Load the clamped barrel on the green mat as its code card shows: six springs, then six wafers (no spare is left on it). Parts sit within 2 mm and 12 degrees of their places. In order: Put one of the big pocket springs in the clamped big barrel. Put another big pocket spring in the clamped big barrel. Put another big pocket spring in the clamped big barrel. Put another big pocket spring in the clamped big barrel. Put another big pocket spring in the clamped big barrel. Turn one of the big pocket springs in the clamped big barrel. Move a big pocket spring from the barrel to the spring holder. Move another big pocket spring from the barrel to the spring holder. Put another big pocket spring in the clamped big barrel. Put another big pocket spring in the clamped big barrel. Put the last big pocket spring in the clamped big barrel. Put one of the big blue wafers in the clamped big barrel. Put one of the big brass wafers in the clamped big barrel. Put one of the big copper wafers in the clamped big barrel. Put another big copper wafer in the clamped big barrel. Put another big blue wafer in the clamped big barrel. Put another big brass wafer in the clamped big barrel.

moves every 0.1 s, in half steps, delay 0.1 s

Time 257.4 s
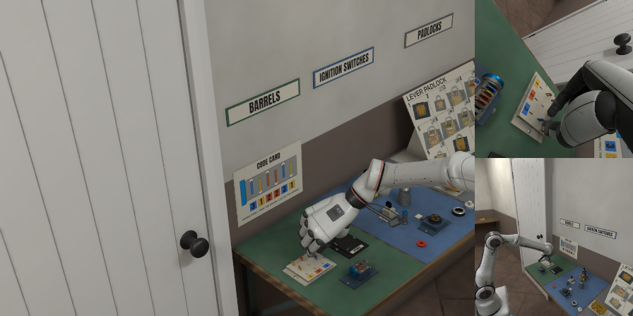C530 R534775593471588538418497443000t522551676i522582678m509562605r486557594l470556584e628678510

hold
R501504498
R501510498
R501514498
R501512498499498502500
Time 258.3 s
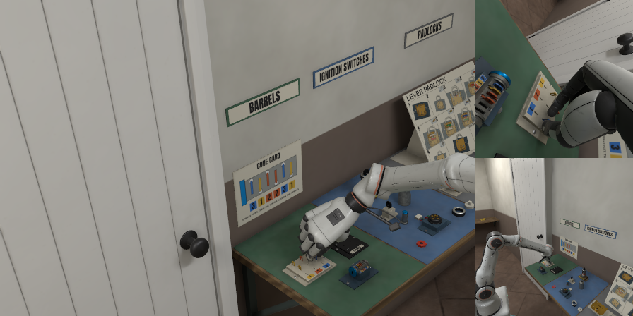C530 R534778593470588537418496443000t521552676i522582678m509562605r486557594l470556584e628678512

hold
Rt500504500i501496500
Rt500504500
Ri500496500
Rt500504500i500496500
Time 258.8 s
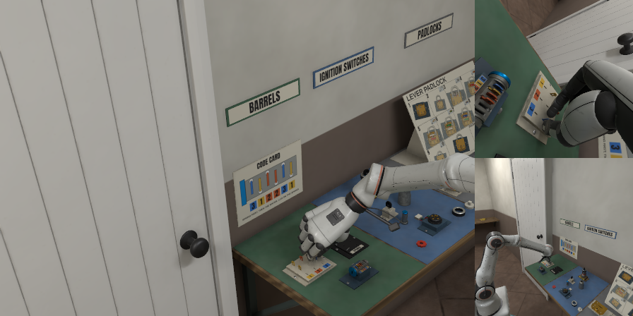C530 R534778593470588537418496443000t521554676i523580678m509562605r486557594l470556584e628678512

Rt500499500i500496500
Rt501500500i500498500
Rt501503499i501497499m500500498r500501498l501500499
Ri500498499m500500496r500500496l501501496
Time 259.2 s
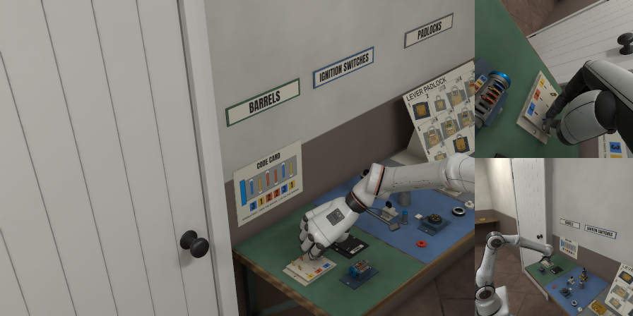C530 R534778593470588537418496443000t521554677i523576678m509562605r486557594l470556584e628678512

Rt500505499i500498499m500500495r500500496
Rt500504499m500500495r500500496l500500496
Rm500500496r500501497l500500497
R502494499r499501497
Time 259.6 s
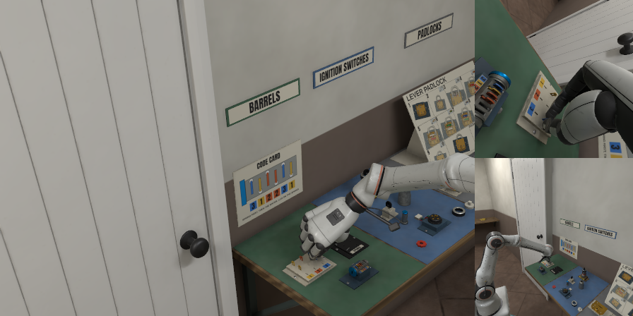C530 R534779593470588537418496443000t521555676i523575678m509562600r486557589l470556580e628678512

R502488501l500501499
R502482501m500500499
R502478499r500501499
R507468498
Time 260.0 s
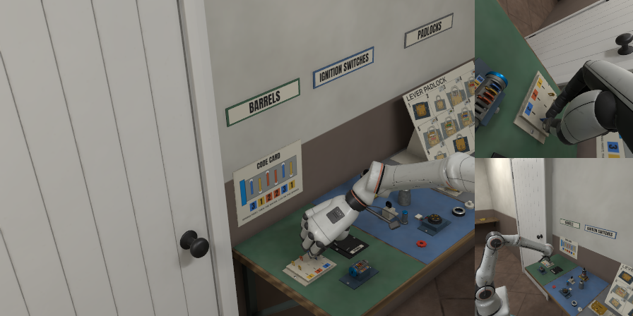C530 R534776593470588537418496443000t521556676i523575678m509562597r486558587l469557578e628678511

R514454496
R532450484
R557460471
R577474460
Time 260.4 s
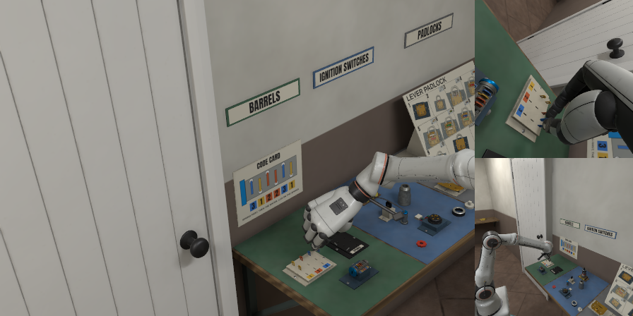C530 R537768591470588537418496443000t521556676i523575678m509562597r486559586l469557578e631676506

R589484454
R587488453
R577492458
R559500470i501496499m500500499l501500499
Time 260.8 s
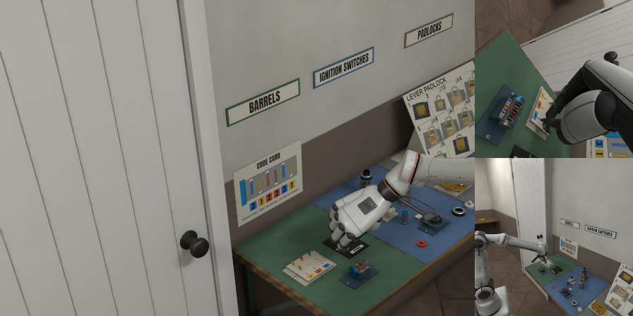C530 R555764582469587538418496443000t521556676i523575678m509562597r486559586l469557578e641673492

R541508481t501504499r500500499
R522510488m500500498r500501498
R509506497l500500499
Rt500503499i500497499
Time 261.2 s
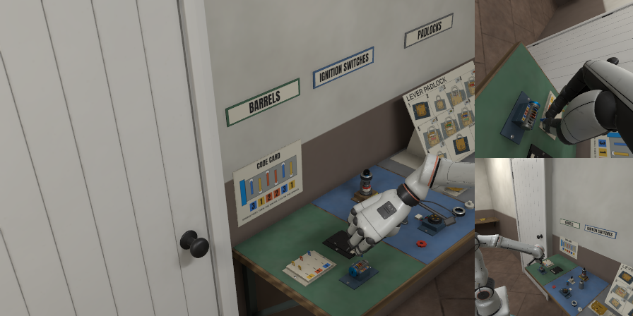C530 R564765577469587538418496443000t521556676i524575678m509562596r486559585l470557577e644673485

hold
Rm500500501r500500501l501500501
hold
R502502499
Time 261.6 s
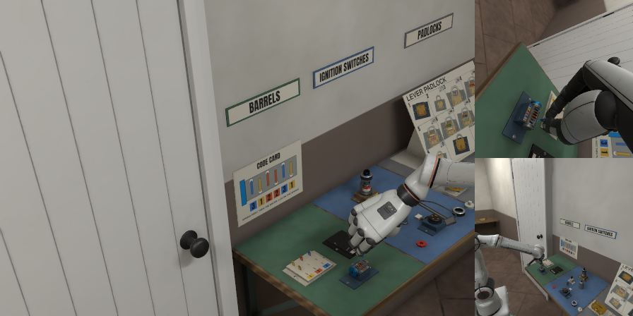C530 R564765577470588537418496443000t521556676i523575678m509562595r486559585l469557577e644673485

R501508498
R501516498
R501520498
R501518498
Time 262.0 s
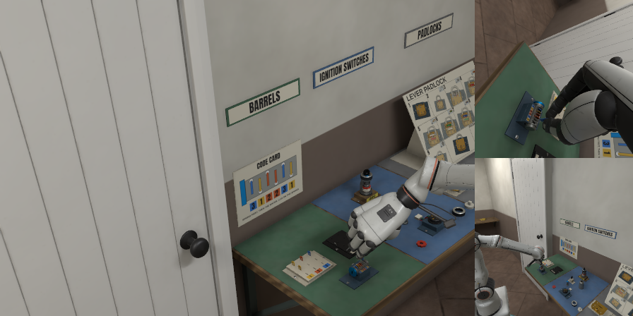C530 R564767577470588537418497443000t521556676i523575678m509562596r486559585l470557577e644673486

hold
hold
R502498501
hold
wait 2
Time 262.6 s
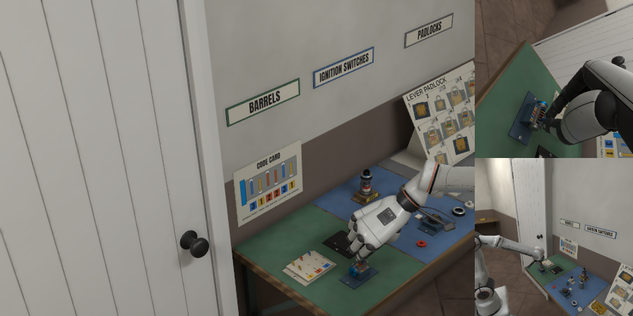C530 R564769577470588537418496443000t521556676i523575678m509562596r486559585l470557577e643673486

R500500500
R500502500
R500504500
R502504501
R502504501
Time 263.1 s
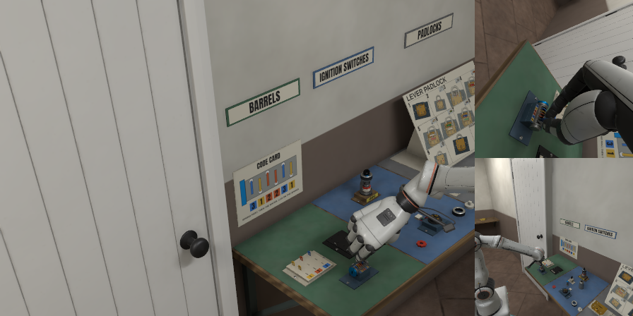C530 R564770577470588537418496443000t521556676i523575678m509562596r486559585l470557577e643673487

R502504501
hold
Rt500502499i500498499m500500501
Rt500501500i500499500m500500501
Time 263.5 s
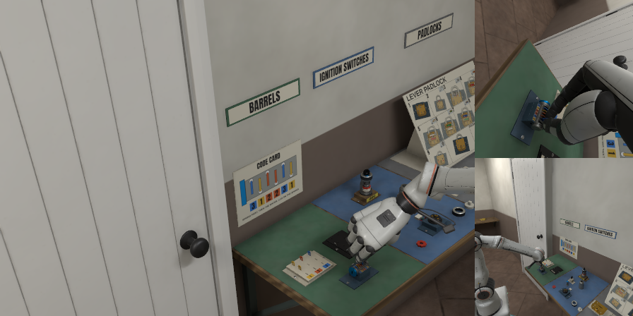C530 R564771577470588537418496443000t521556676i523575678m509562596r486559585l470557577e643673487

Rt500499500i500501500m500500499
Rt500499500i500501500m500500499
Rt500498500i500502500
Rt500497500i499503500
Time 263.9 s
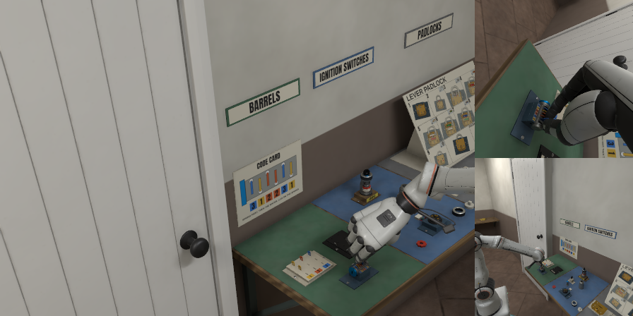C530 R564771577470588537418496443000t521554676i523576678m509562596r486559585l470557577e643673487

Rt500494500i499507500m500500502r500500501l500500501
Ri499507500m500500503r500500503l500499503
Ri499506500m500500503l501498504
Rm500500503r500500503l501498504
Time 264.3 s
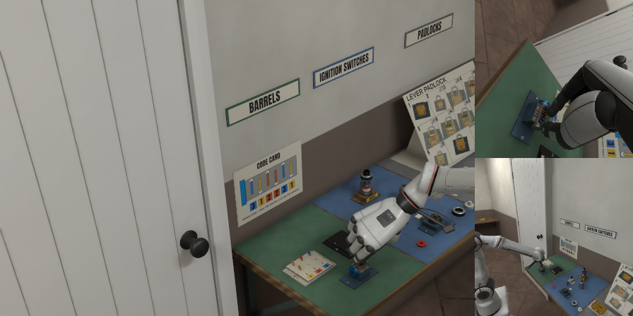C530 R564771577470588537418496443002t521549676i522583678m509562598r486559587l469556580e643673487

Rm499500503r499500503l500500502
Rm499500503r499500503l500500502
Rm500500503l500500502
Rm500500503r500499502
Rm500500503
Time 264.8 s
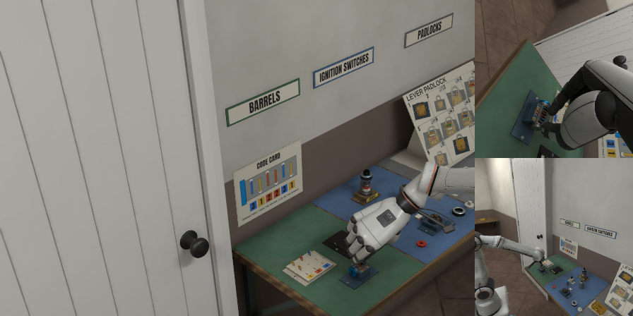C530 R564771577470588537418496443004t521548676i522585678m509562603r485559592l469555584e643673487

R498496499
R492486500r500499501
R483476501t500502500i500498500
R458478506
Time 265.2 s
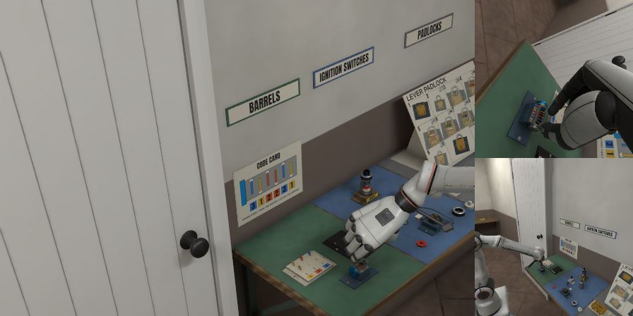C530 R563769577470588537418496443004t521548676i522585678m509562605r486558593l469555584e643673487

R434488510t501504499i501496499m500500496r500500497l501501497
R415498512t500499500i500501500m500499500r500500501l501500500
R405502511t500503499i500497499m500500499r500500499l501500500
R400506512m500500496r500501497l500501497
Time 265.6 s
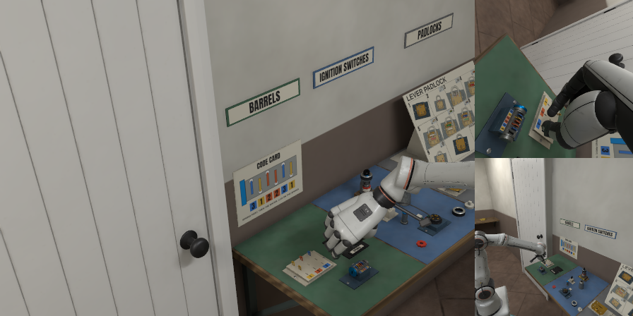C530 R547767579471588537418497443000t521550676i523582677m509562604r486557593l470555583e640673493

R403506511m500500495r500500496l501501496
R416506510m500500495r500500496l501501496
R429508508t500497501i499504501m500500505r500499504l500499504
R455516505t501500500i500501500m500500504r500500503l500499503
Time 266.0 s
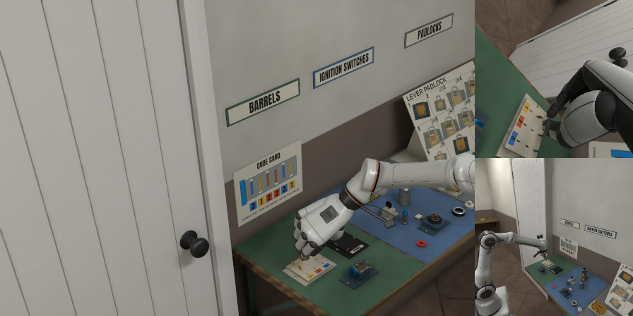C530 R527769582472589537418497443000t521553675i523579677m509562599r486557588l470556579e631676503

R477524501t500501500i500499500m500500499r500501499l500500499
R491524502r500500496l501501496
R500520500m500500495r500500496
R502512499t500498501i500503501m500500506r500499505l501499505
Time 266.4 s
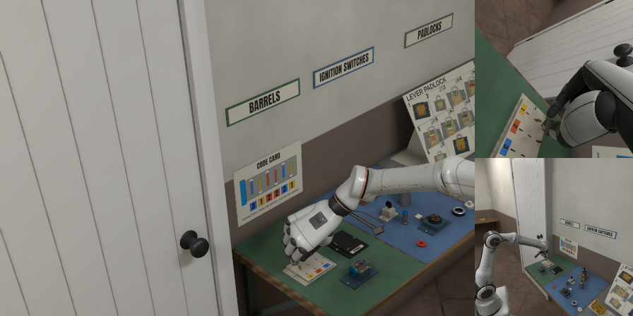C530 R522774583471588537418497443000t522553675i523579677m509562599r486557588l470556579e626677507

Rt500499500i500501500m500500506r500500505l500499505
Rt500502500i500499500m500500501r500501500l500500501
Rt500500501i499500500m500500501r500500501l500500501
Rt500503500i500498500m500500498r500500498l501501498
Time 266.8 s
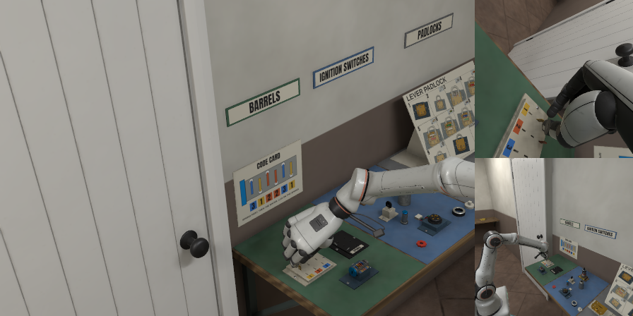C530 R522775583470588537418496443000t522553676i523580677m509562603r486558591l469556583e626678508

R502502501t500497501i500503501m499500503r500500503l501500502
R502508501r500500502
R504510499m500500502
R504508499
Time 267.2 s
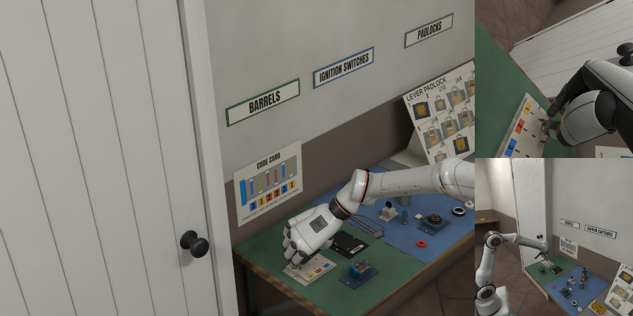C530 R522776583470588537418496443000t522551677i523582678m508562605r486557594l470555584e626678508

R502508499
R502508501
hold
hold
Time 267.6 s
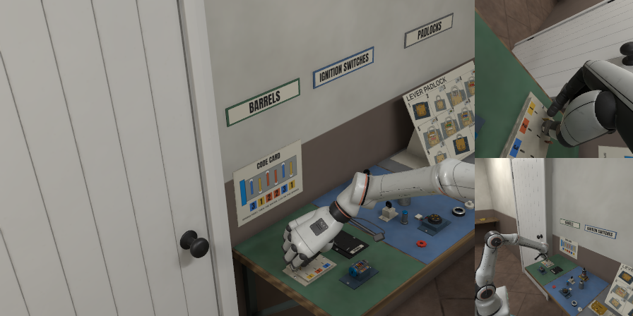C530 R522778583470588537418496443000t521551677i523582678m509562605r486557594l470555585e625678509

Rt500504500i500498500
Rt500506500i500496500
Rt500506500i500495500
R501500498t500506500i500495500
Ri500495500
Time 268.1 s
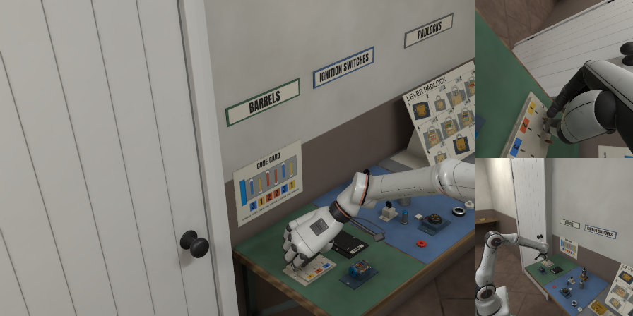C530 R522778583470588537418496443000t521556677i523579678m509562605r486557594l470555585e625678509

Rt501503499i500498499
Rt502505498i501496498m500500496r500500497l500501497
Rr500500496l500500496
Rt501506498m500500495r500500496l501500496
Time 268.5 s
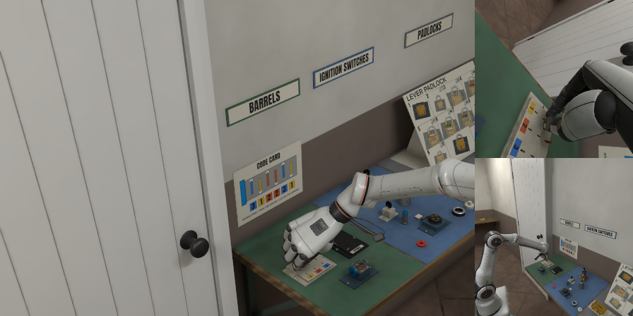C530 R522779583470588537418496443000t521557677i523576678m509562603r486557592l470556583e625678509

R502498499t501506498i500496499m500500495r500500496l501501496
R502492499r500500496
R501484498m500500496r500501496l500501497
R500478500
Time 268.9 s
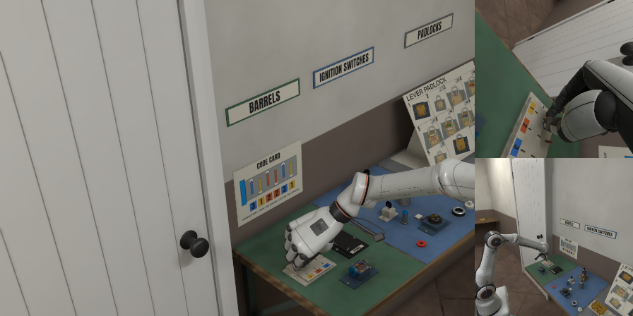C530 R522778583470588537418496443000t521558677i523576678m509562598r486557587l470557578e625678509

R502474501t501504499r499502499
R504462499500502500500
R504450499501504498500m500500501l500500501
R502458499499510496500
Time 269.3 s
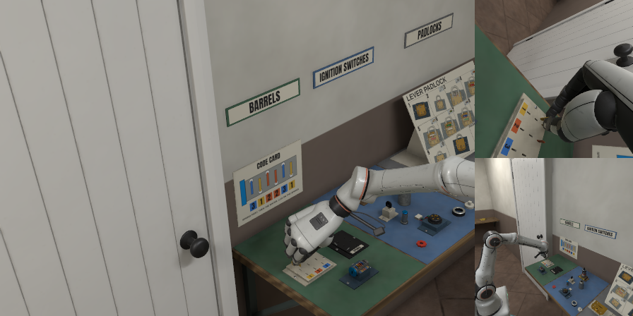C530 R522772583470588537418496443000t521558677i523577678m509562595r486559585l470557577e627677507

R504472499497520491500
R507486498495526488500
R509488498498530487500
R509490498498532487500
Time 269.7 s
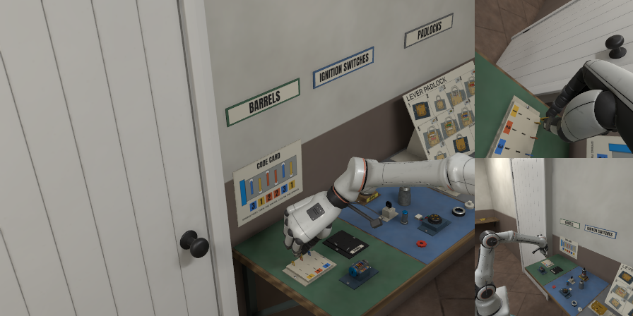C530 R524766583483591538410501457000t521558677i523577678m509562596r486559585l469557578e629676502

R508492500496534486500
R508492502495534488500
R510490503495534488500l501500500
R512492502493534489500t501505498i501495498m500500499r500500499l501500499
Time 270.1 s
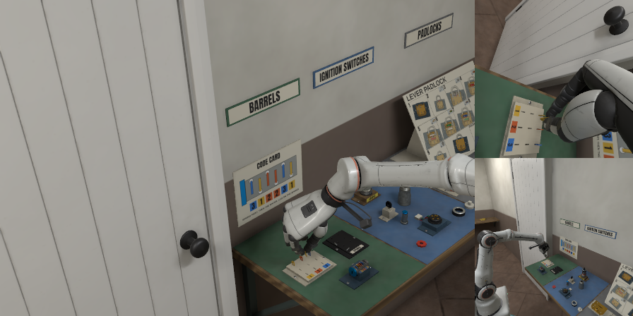C530 R526765583500593537403509478000t521558677i523577678m509562596r486559585l469557578e628676501

R510492501493534489500m500500498
R511494503493534489500
R513494506492534491500r500501499
R513494504492534491500
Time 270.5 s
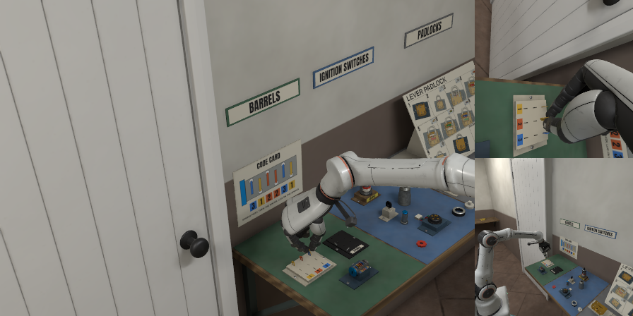C530 R529764583517594529401517503000t521558676i523576678m509562595r486559585l469557577e627676501

R513492504492534491500
R515494505493534494500
R517496505493534496500
R520496504493536496500
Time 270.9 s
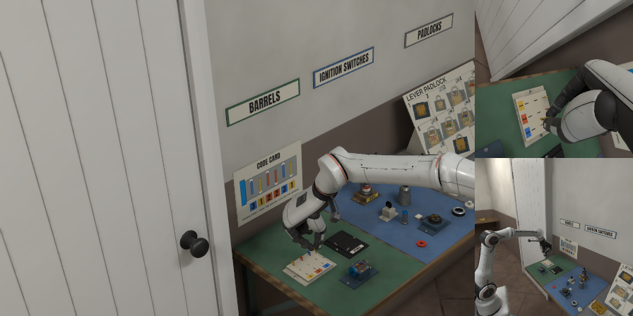C530 R533763584528595517407523527000t521558676i523576678m509562595r486560584l469557577e624677502

R519494506493536496500
R520494504493534496500
R520496504495534496500
R522496504497536497500
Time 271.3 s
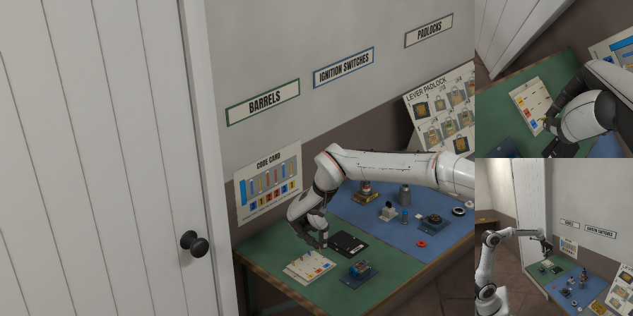C530 R537762584533594502418527550000t521558676i523576678m509562595r486560584l469557577e623677504

R522496502496536499500
R523496501496534499500
R525496501499536498500
R525496501501536498500
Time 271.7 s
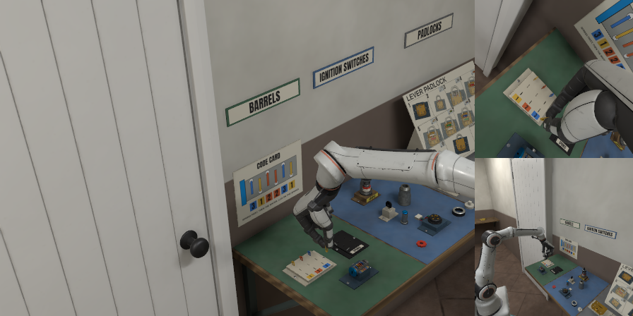C530 R541762584532594490435530570000t521558676i523576678m509562595r486560584l469557577e623677504

R525496501501536498500
R525498499501534498500
R523498499502534499500
R524496497505536497500
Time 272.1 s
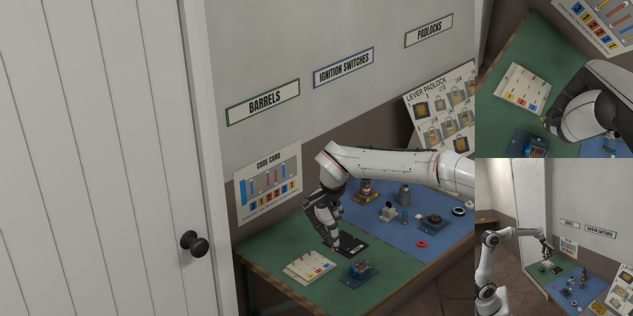C530 R546762584529594481457531585000t521558676i523576678m509562595r486560584l469557577e624677503

R524496497505536497500
R524498497506534495500
R525498495506534495500
R521498494506534493500
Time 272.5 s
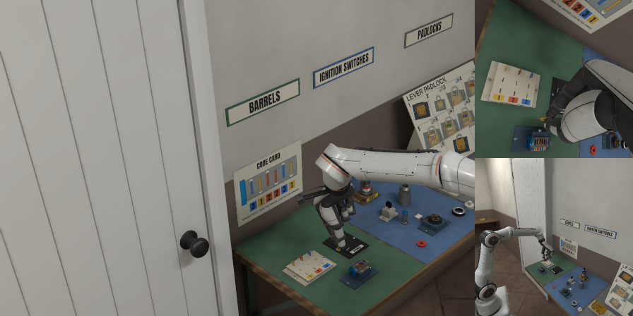C530 R551761583524594477482528594000t521558676i523576678m509562595r486560584l469557577e625677502

R521500494507534492500
R521500494507534492500
R521500494505534491500
R518500495505532489500
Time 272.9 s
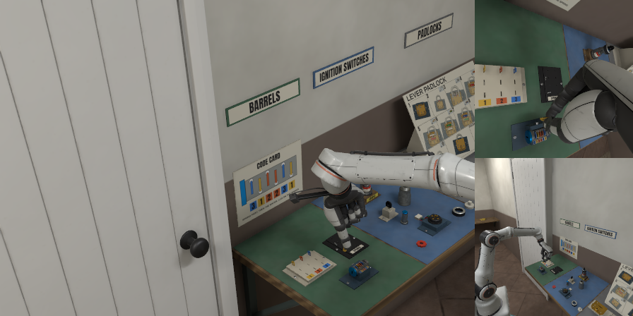C530 R555761582521595476510523597000t521558676i523576678m509562595r486560584l469557577e624677502

R516502494506532487500
R516502494506532487500
R516502494505532485500
R516500494505534485500
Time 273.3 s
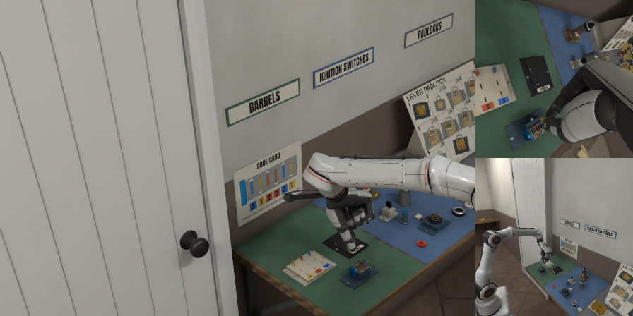C530 R558762581522594475536516592000t521558676i523576678m509562595r486560584l469557577e619678504

R514502496503534484500
R514504496501532484500
R516504496501532484500
R516502496501532484500
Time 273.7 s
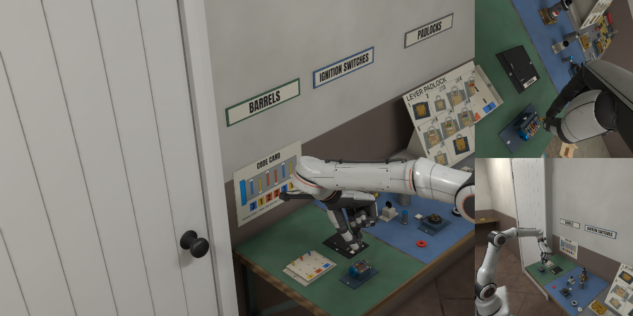C530 R562762580525592471562507578000t521558676i523576678m509562595r486560584l469557577e611683510

R513504498499530483500
R511506499498528485500
R511506499497524489500
R509510498497516491500
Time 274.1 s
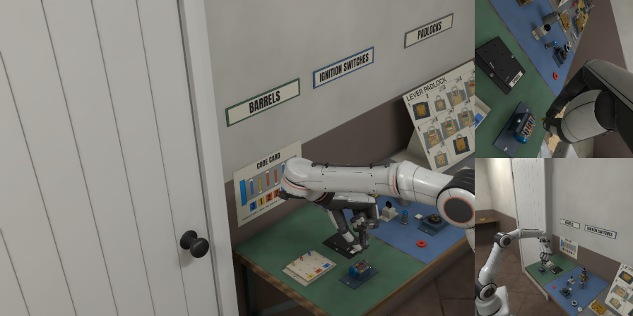C530 R564763579527590466579499561000t521558676i523576678m509562595r486560584l469557577e604688516

R507516498498510493500
Rt500504499
R504502499i500496499m500500501r500499500
Rr500499501
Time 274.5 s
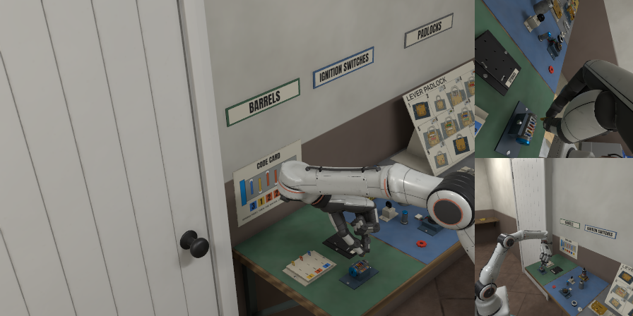C530 R565766579528588463583497556000t521557676i523576678m509562595r486560584l469557577e603690518

Rl501500501
R502500499m500500501
R502506499
R502514499
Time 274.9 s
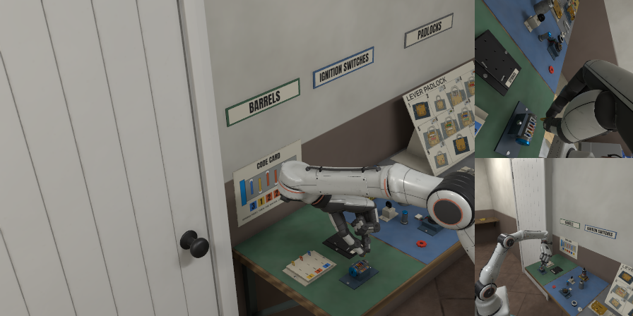C530 R565766579528588463583497556000t521557676i523576678m509562596r486559585l470557577e603690518

R503518497
R503514497
R502508499
hold
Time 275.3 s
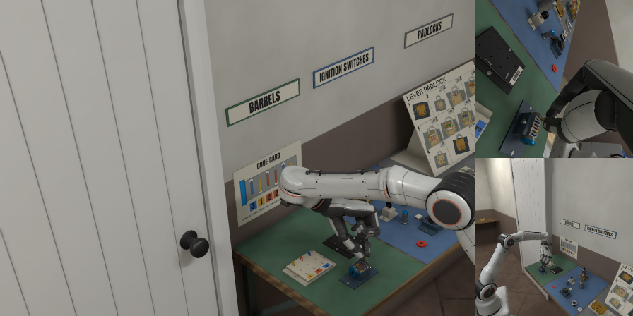C530 R565769579529588462583497556000t521557676i523576678m509562596r486559585l470557577e602690518

R502498499
hold
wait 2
R502500499
R502502499
